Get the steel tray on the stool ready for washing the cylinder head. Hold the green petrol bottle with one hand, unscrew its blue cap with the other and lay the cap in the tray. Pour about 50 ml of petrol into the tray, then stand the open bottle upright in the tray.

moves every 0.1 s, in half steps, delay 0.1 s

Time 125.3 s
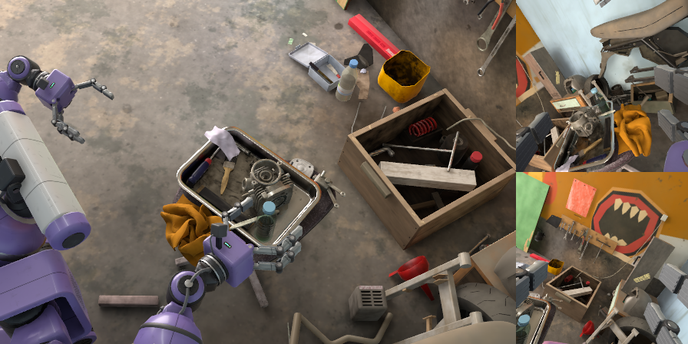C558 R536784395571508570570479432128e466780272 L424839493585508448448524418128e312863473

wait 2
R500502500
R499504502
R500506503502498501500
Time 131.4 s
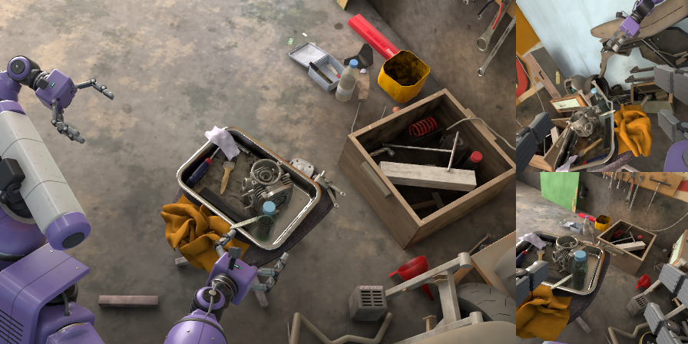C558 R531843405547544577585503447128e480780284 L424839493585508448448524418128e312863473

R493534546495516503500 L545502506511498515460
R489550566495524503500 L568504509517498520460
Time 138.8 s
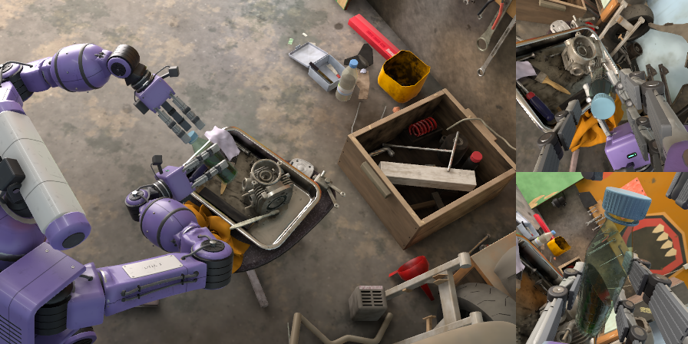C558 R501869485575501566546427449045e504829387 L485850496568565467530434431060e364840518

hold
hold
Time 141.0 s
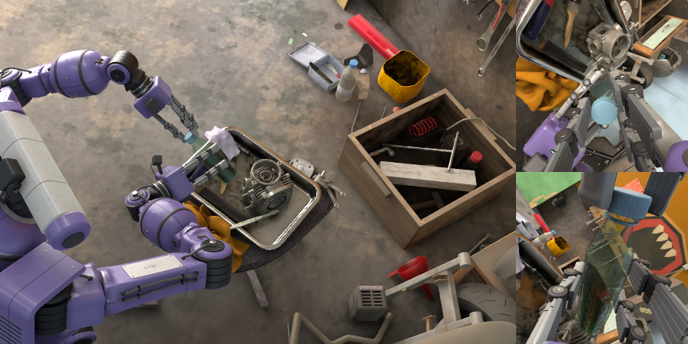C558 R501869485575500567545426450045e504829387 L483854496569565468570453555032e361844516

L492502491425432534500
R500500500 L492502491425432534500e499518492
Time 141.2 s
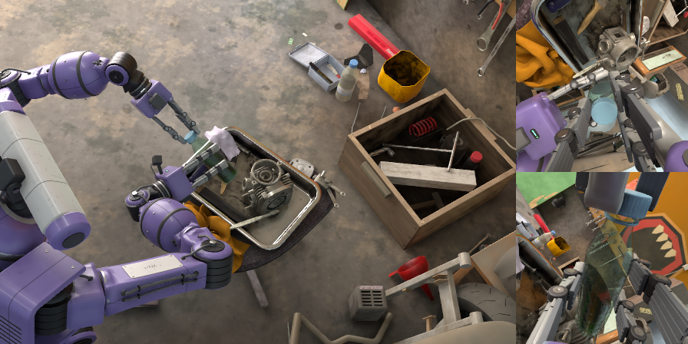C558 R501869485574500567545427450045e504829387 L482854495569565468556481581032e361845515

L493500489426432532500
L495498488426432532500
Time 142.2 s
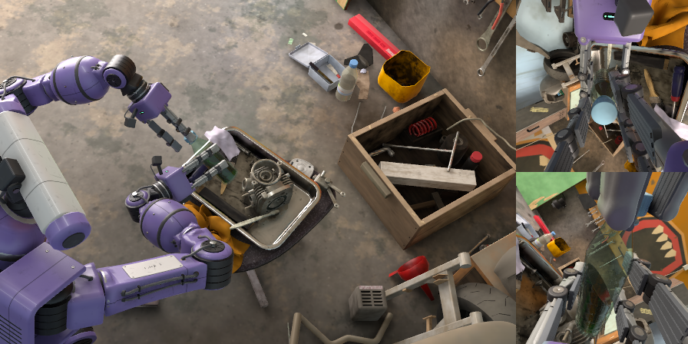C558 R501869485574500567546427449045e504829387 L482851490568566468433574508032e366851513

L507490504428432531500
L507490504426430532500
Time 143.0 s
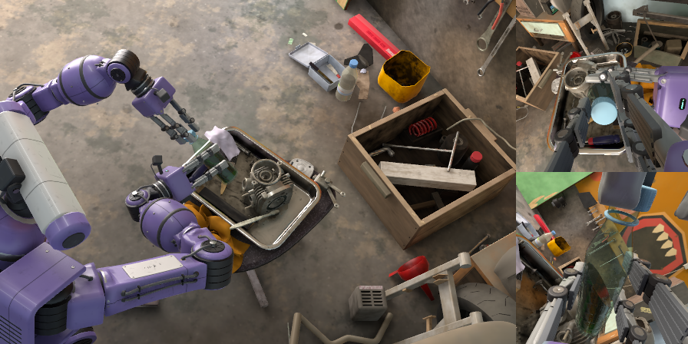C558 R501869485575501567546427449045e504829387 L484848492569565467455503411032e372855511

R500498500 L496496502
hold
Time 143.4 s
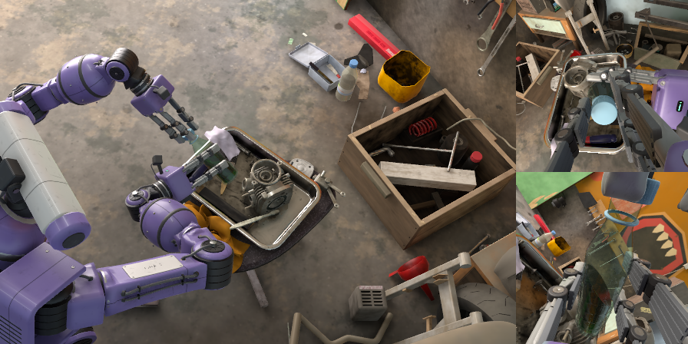C558 R501869485575501567546427449045e504829387 L484847493569565468456502410032e371855511

L483486512500500503500
R501500498 L469482521504502508500
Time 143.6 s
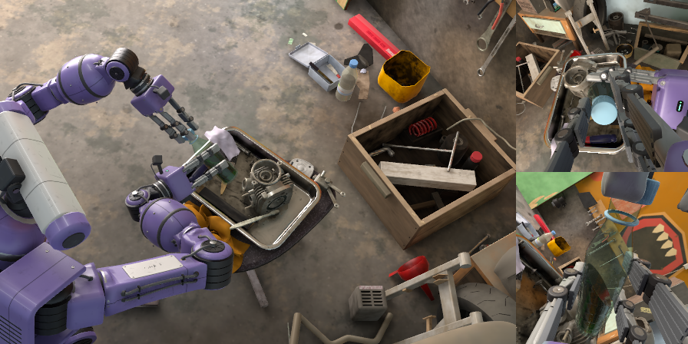C558 R501869485575501567546427449045e504829387 L482846494568566468456502410032e370854511

R510502490497504500500 L493520521510506516500
R524508481496506502500 L530566514515510526500
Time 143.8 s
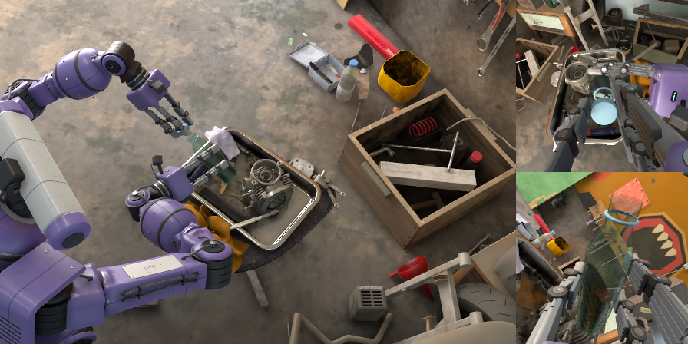C558 R502869484575501566545427449045e504829387 L481847496564570469454503411032e371850513

R539512472495508503500 L548592511516510531500
R546512466493510505500 L551594511519510531500
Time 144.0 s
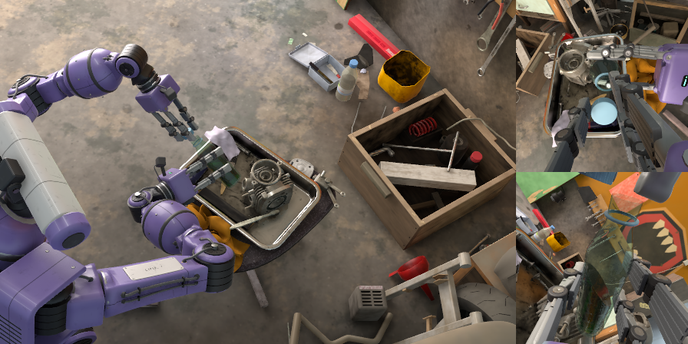C558 R507872481578504563545426450046e505829384 L486856497554579470449502414032e378848515

R548498467495510506500e516482472 L551606511520510532500
R548494464498510509500e517478470 L554614511522508533500
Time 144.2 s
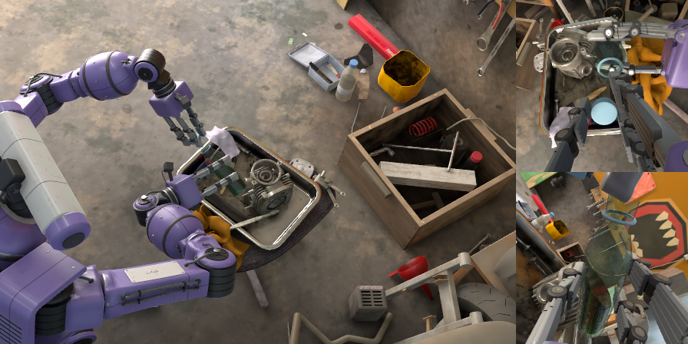C558 R512875476581509558542422454048e506828381 L492864498545584471445501417032e387847514

R549484466507510511490 L549628510525506536500
R551480467510510513490 L542638509528506536500
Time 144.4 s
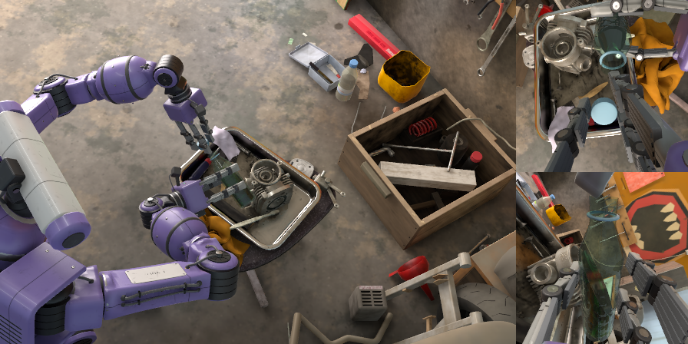C558 R518876471584511554540420455047e508827379 L498875500534590474442499419032e397846512

R552492465507510516490 L536634501522506526500
R554516457500512513500 L526606503513504513500
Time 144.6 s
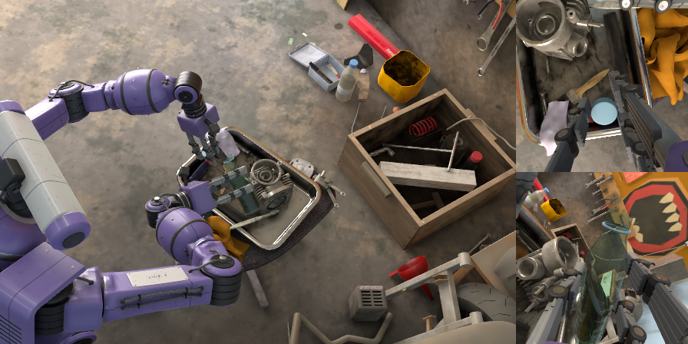C558 R524875468585515550542423452046e510825374 L502890500523596482440499420032e405848509

R549512463496512507500 L513602500506502505500
R544510466495510506490 L506594499
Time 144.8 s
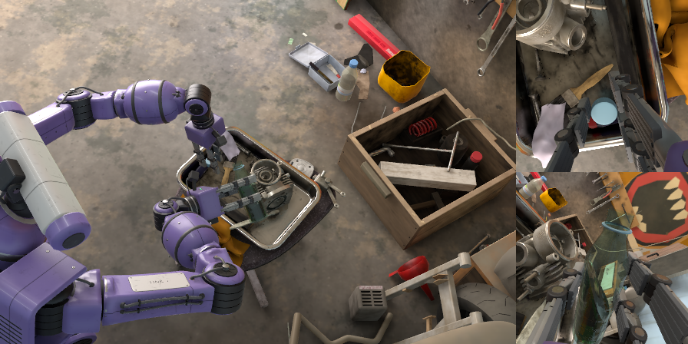C558 R529877463587519546542424451047e511824370 L503901500520597484439499421032e407852506

R536508472495508503500 L501574498
R527504480496506502490 L498550499
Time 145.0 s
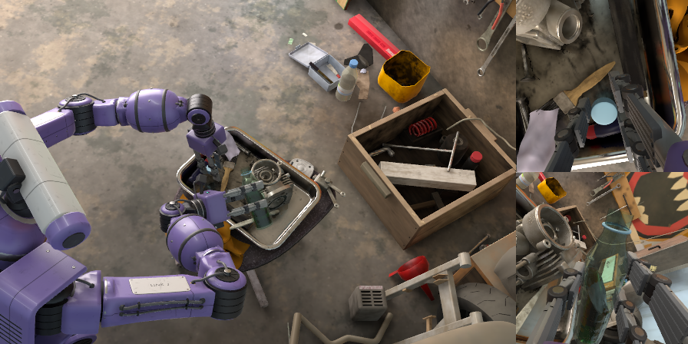C558 R533878460588521543542424451045e511823367 L504910500520597484439499421032e407855503

R513502490497504500500 L498536499
L500528500
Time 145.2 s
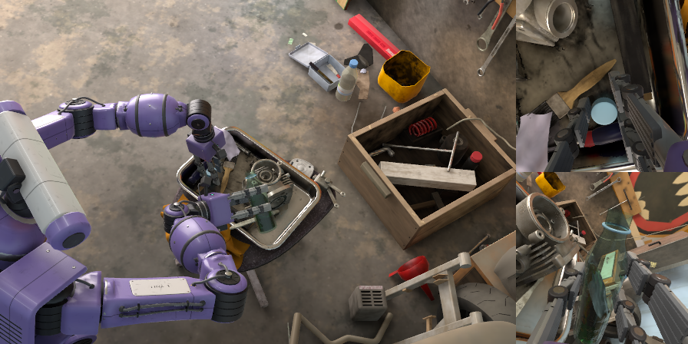C558 R535878459588522542542423451045e512823367 L503914500521597484439500421032e406856502

R498500499500500500504 L500516500
R500500500500500500500
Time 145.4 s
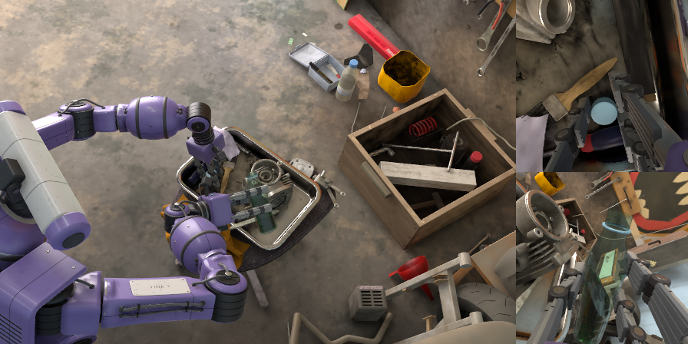C558 R535878459588522542542423451045e512823366 L504916500521597484439500421032e407857502

R500498500
hold
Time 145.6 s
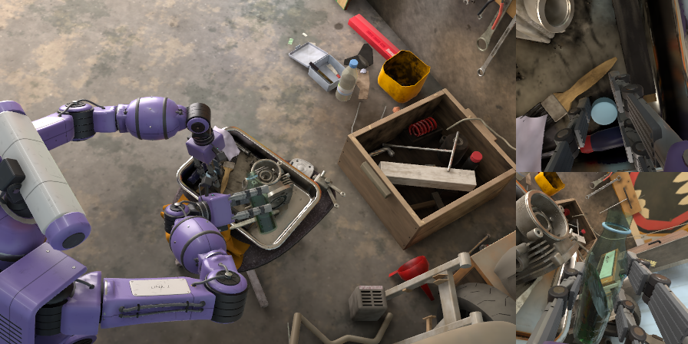C558 R535878459588522541542423451045e512823367 L503916500521597484439500421032e406857502

L500500500
hold
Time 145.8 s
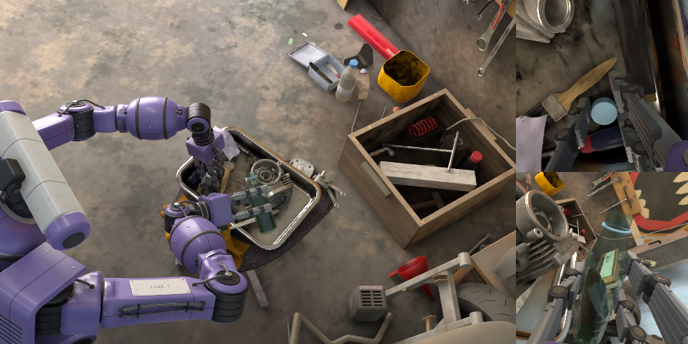C558 R535878459588522541542423451045e512823367 L503916500521597484439500421032e406857502

hold
hold
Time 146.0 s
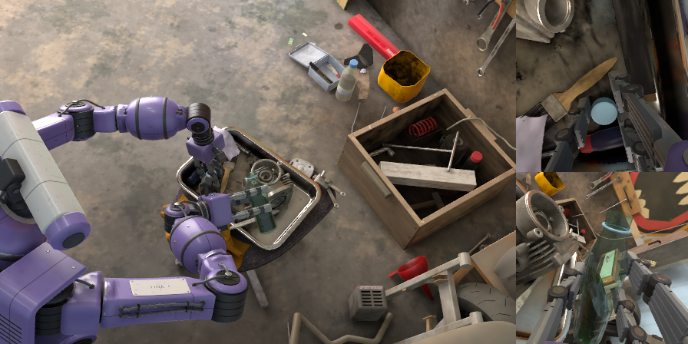C558 R535878459588522541542423451045e512823367 L503916500521597484439500421032e406857502

hold
hold
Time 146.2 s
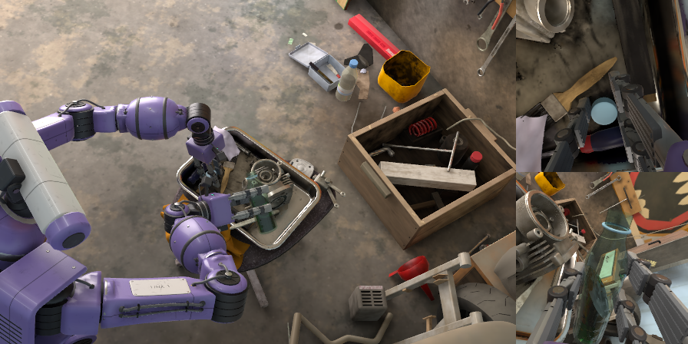C558 R535878459588522541542423451045e512823367 L503916500521597484439500421032e406857502

hold
hold
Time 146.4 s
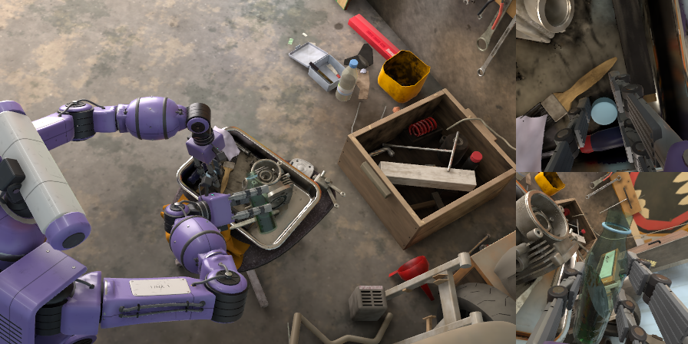C558 R535878459588522541542423451045e512823367 L503916500521597484439500421032e406857502

hold
hold
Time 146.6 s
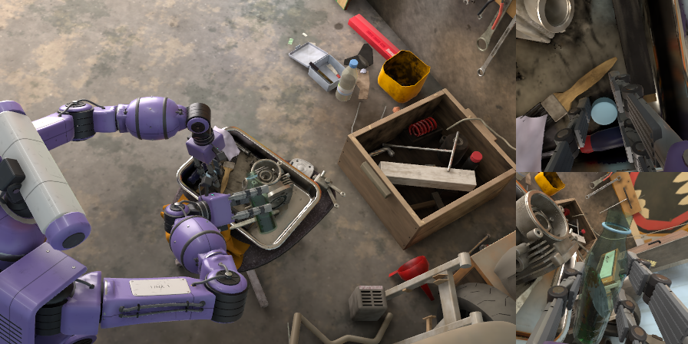C558 R535878459588522541542423451045e512823367 L503916500521597484439500421032e406857502

hold
hold
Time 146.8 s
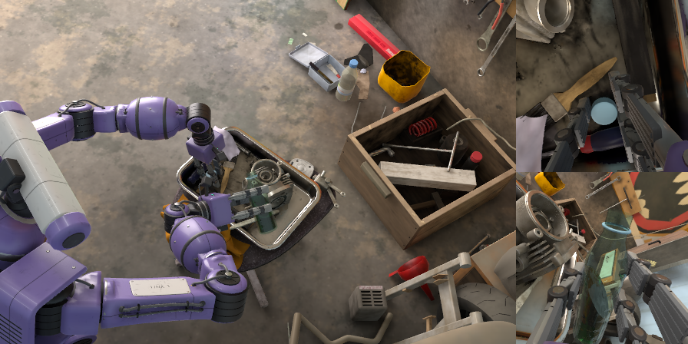C558 R535878459588522541542423451045e512823367 L503916500521597484439500421032e406857502

hold
hold
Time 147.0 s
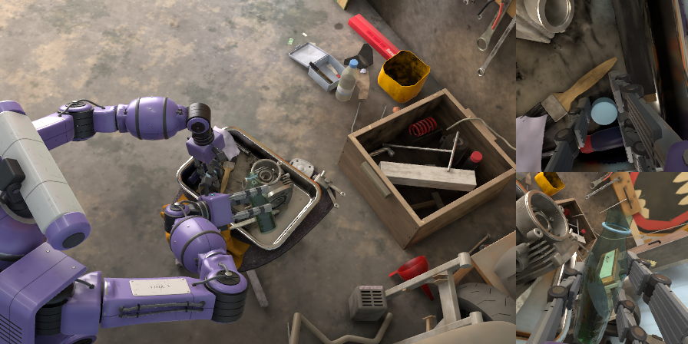C558 R535878459588522541542423451045e512823367 L503916500521597484439500421032e406857502

hold
hold
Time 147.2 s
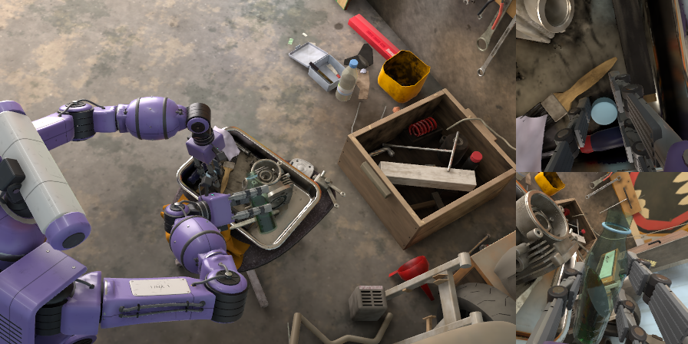C558 R535878459588522541542423451045e512823367 L503916500521597484439500421032e406857502

L500500500500500500512
hold
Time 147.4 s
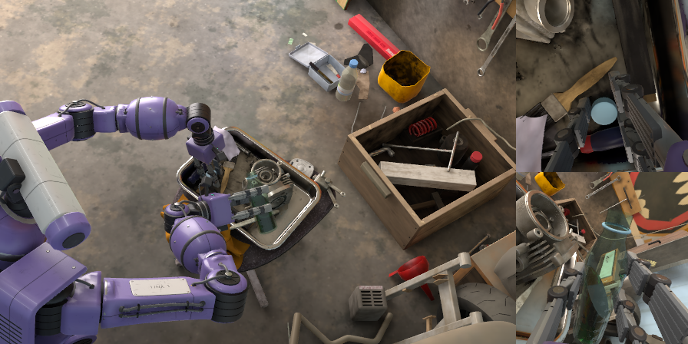C558 R535878459588522541542423451045e512823367 L503916500521597484439500421032e406857502

hold
hold
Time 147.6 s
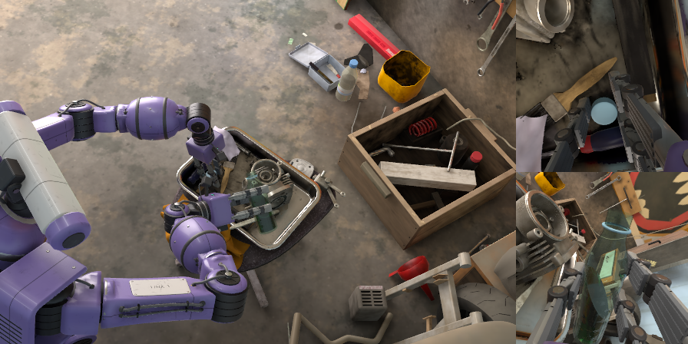C558 R535878459588522541542423451045e512823367 L503916500521597484439500421035e406857502

hold
hold
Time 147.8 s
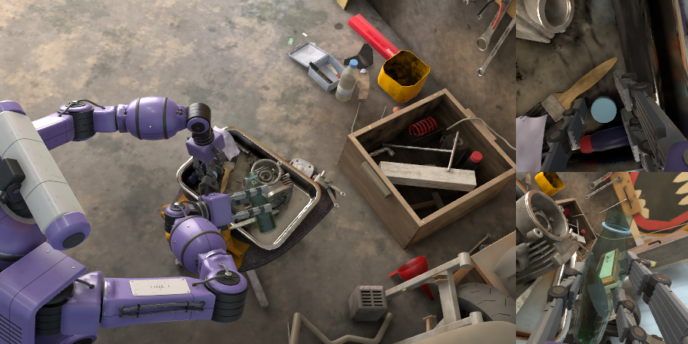C558 R535878459588522541542423451045e512823367 L503916500521597484439500421044e406857502

R500500500498500499500 L500498500
R499506502494498495500e498496512 L500480500
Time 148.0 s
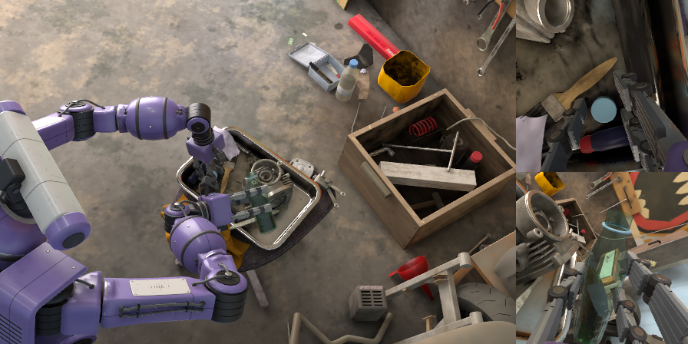C558 R535878459588522541542423451045e512823367 L503916500521597484439500421044e406857502

R497514503489496488500 L500454500
R496520502481494482500 L496430502
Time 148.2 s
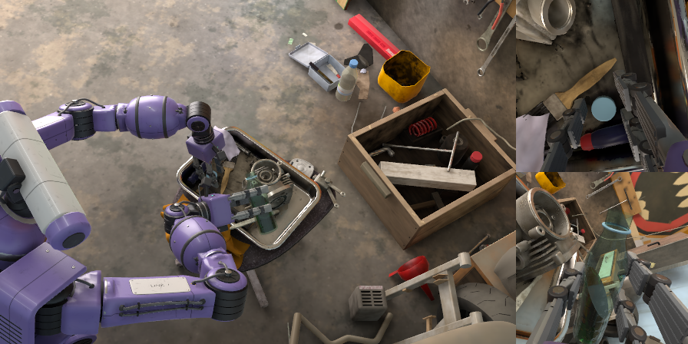C558 R535880459589520542539420455045e511823369 L503911500521596484439500421044e406856503

R497526500477492478500 L489416504498502499500
R496528502476490475500 L471414507492506494500e465472533
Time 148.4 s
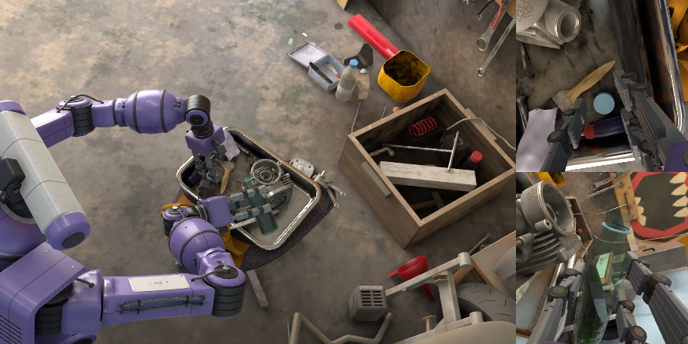C558 R535883459589516543533413464045e511824371 L502902500521596484439500421044e405853505

R495530503475490474500 L450422513486508489500
R495530503474490475500 L431438518484512484500
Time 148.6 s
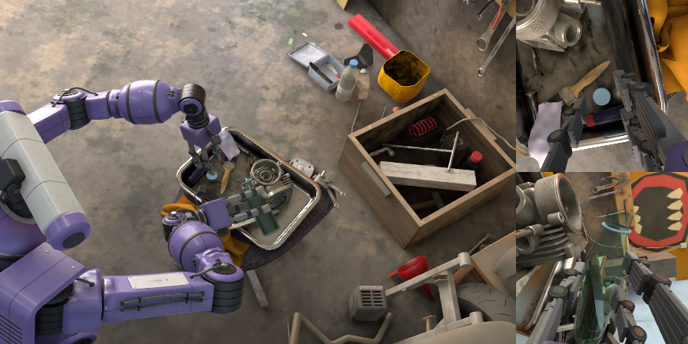C558 R534886459588511545525407474045e509826373 L497893502525594479437499423044e398850510

R496528502475492477500 L418452520481516482500
R497512500478496479500 L414458522480516481500
